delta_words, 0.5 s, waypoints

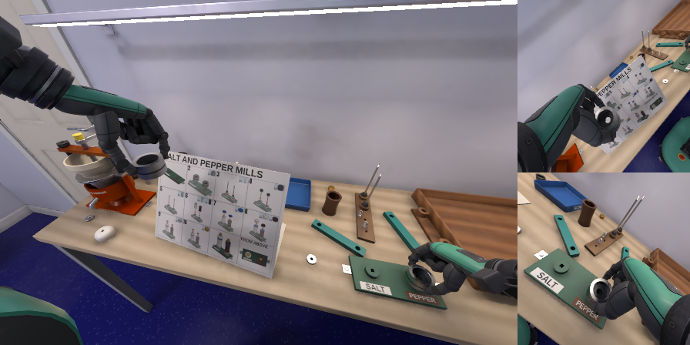R 389 462 185, -17 99 0, 4 0 100, 30, tips 15 13 124, 15 72 125, 6 45 63, -10 43 56, -22 41 51. L -206 171 269, 13 99 -10, -54 -1 -84, 31, tips 15 -14 124, 15 -73 125, 6 -45 63, -10 -43 56, -22 -42 51. Base. Camera 505, -1 61 80, 100 2 0

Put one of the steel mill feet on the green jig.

R down 9 away 1 tipaway 0 close 16t501517498i502484497m500500500r500500500l500500500 L right 0 ccw 1 close 15t501484498i502516497m500500500r500500500l500500500 B500500500
